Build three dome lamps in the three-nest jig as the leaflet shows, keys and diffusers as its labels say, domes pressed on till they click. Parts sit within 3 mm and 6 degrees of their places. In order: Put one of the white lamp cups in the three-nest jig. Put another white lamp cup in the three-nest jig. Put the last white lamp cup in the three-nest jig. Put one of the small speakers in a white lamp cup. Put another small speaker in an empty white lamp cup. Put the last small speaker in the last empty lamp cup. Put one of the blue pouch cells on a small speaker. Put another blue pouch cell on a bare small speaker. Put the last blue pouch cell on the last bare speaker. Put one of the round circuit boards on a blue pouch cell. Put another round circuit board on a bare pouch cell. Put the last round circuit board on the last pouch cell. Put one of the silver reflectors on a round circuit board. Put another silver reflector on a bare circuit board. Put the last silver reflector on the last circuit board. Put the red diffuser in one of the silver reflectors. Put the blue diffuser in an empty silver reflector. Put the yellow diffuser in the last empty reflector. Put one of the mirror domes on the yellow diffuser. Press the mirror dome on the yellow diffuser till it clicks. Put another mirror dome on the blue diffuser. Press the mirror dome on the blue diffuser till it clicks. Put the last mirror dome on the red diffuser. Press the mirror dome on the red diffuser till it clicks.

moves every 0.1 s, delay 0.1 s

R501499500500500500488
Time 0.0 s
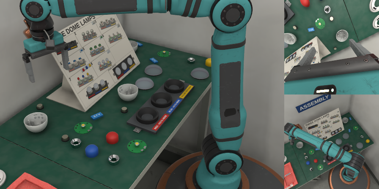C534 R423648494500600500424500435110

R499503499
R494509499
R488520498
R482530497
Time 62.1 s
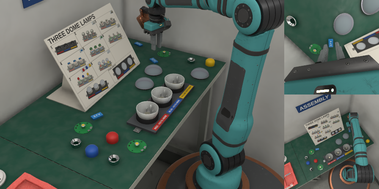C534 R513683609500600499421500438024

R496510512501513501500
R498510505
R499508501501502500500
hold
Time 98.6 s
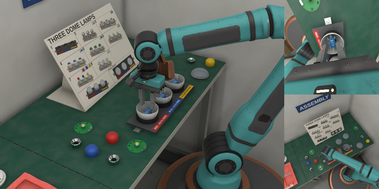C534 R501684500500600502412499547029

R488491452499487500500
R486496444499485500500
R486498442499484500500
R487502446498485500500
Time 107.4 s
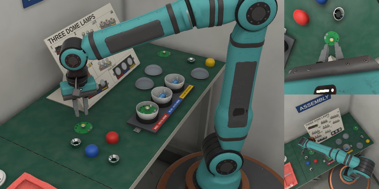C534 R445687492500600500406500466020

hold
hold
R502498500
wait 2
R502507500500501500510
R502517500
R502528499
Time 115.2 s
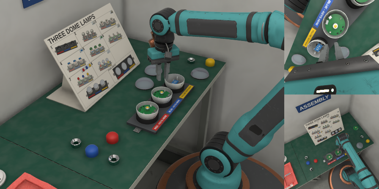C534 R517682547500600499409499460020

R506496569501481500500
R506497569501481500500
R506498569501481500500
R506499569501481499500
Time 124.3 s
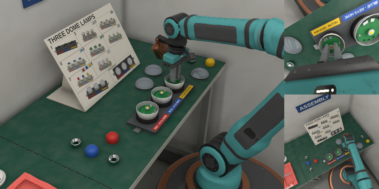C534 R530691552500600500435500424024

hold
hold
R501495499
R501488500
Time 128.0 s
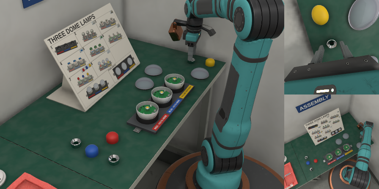C534 R555698610500600500466500406052

R500511499
hold
hold
hold
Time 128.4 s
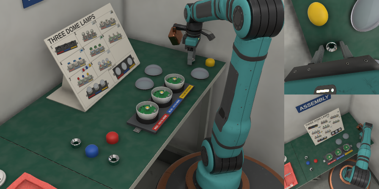C534 R555701610500600500465500406052

R501499499500500500476
hold
hold
hold
R500498499
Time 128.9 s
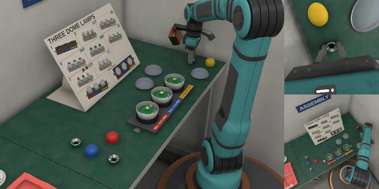C534 R555701610500600500466500406033

R500492499500500500493
R499483499500500500504
R498471495500499500500
R496462489500497500500
R492457477501494500500
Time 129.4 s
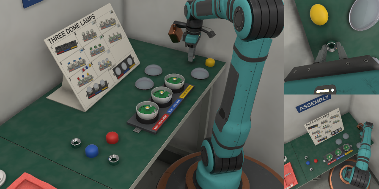C534 R554695609500600500466500406033

R487457466500492500500
R482463455500489500500
R479471449500487500500
R478481445500486500500
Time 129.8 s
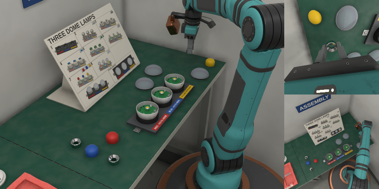C534 R549681597500600500476500403033

R477488442499486500500
R477495442499486501500
R477499441499485501500
R477502442499485501500
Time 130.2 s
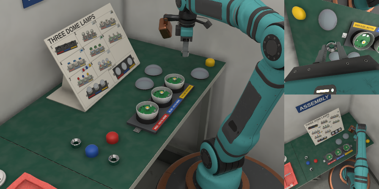C534 R541677577501600501494501400033

R478504443499486501500
R479506449499487501500
R483508457499489501500
R488509470499492500500
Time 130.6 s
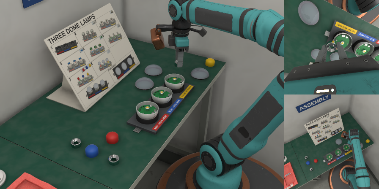C534 R533678558500600501511501401033

R493511481
R496511491500498500500
R498510497
R499506499
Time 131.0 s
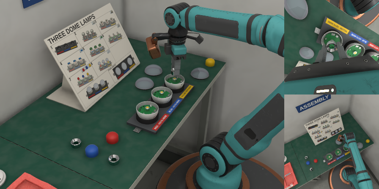C534 R530681552501600500516500401033

R500503500
hold
hold
hold
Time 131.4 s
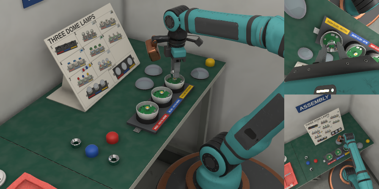C534 R530683552500600500517500401033

R500499500
hold
R500499501
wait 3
R501506500499500501500
R501511499
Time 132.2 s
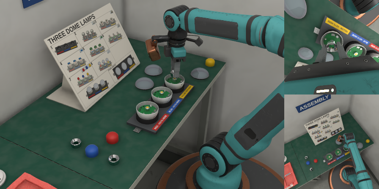C534 R530683552500600500517500401033

R501515499
R500513499
R500511500
R500508500
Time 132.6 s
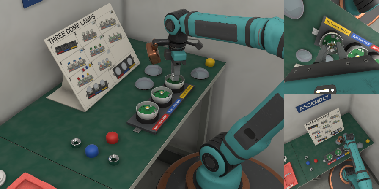C534 R530688552500600499517499401033

R500505500
hold
hold
hold
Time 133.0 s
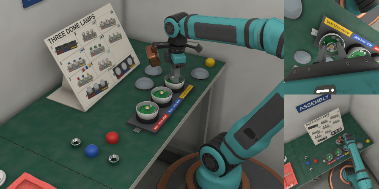C534 R530690552500600499517500401033

R500500500500500500510
R500500500500500500507
hold
hold
R501495499
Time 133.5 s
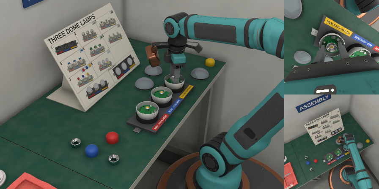C534 R530690552500600499517499401040

R501489499
R498484497501500500500
R492483493
R483485484
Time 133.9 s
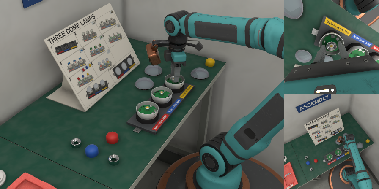C534 R530687551500600500517500401040

R474488475
R466491467
R461493462
R458495460
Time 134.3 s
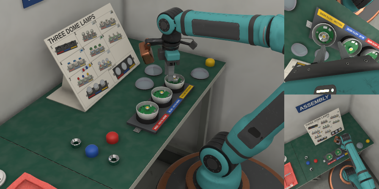C534 R520683543500600501517501401040

R457496459
R456496458
R454496456
R453497454
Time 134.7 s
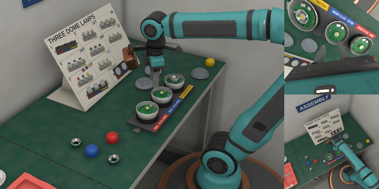C534 R505681529500600501517501401040

R452498453
R451498453
R451499453
R451499453
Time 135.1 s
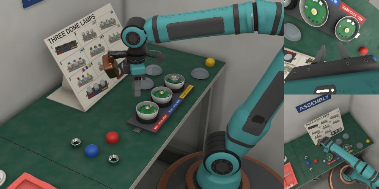C534 R488680513500600501517501401040

R452500453
R452500453
R452501453
R452502453
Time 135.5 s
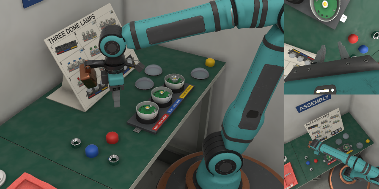C534 R470681497500600501517501401040

R451503453
R452503454
R456505457
R462506463
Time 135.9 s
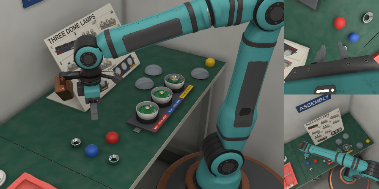C534 R453682480500600501517501401040

R471507471
R480508480
R490509489
R497509496
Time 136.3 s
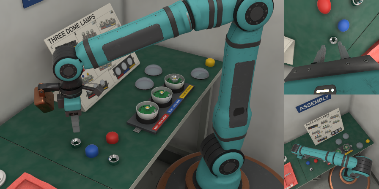C534 R442685471500600501517501401040

R500506499
R501502500
hold
hold
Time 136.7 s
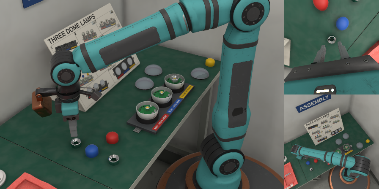C534 R442687470500600500517500401040

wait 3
R502498500
hold
hold
R502507500500500500512
R501517500
R501528500
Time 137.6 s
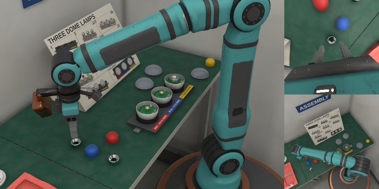C534 R442689470500600500517500401052

R501533500
R502529500
R502521500
hold
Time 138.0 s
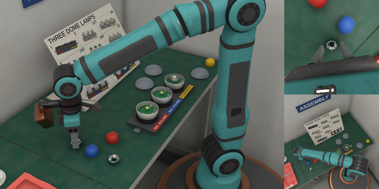C534 R442700470500600500517500401052

R501503500
hold
hold
R501499500500500500476
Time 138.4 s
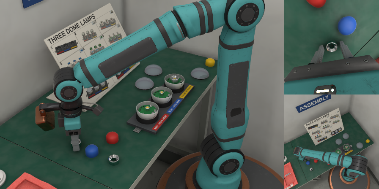C534 R442701470500600500517500401052

hold
hold
hold
R501494499
R501487500500500500494
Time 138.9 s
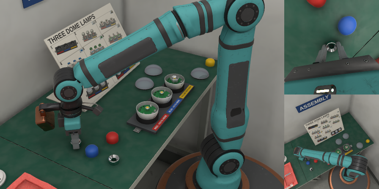C534 R442701470500600500517500401033

R504475501
R509464505
R519457510
R531456517
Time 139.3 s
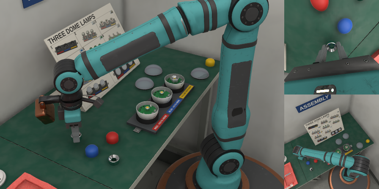C534 R444691472500600500517500401033

R542461523
R550468527
R554477530
R556485531
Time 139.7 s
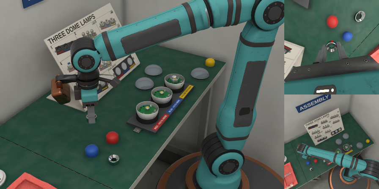C534 R461679480500600500517500401033

R557492532
R558496532
R558499532500499500500
R558502532
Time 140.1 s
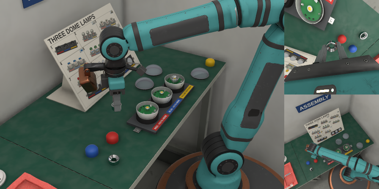C534 R478677490500600500517500401033

R554504530
R548506527
R537508520
R526510514
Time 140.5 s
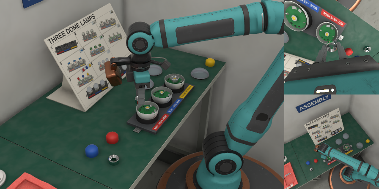C534 R499679501499600499517499402033

R514511508
R506511503
R501508500
hold
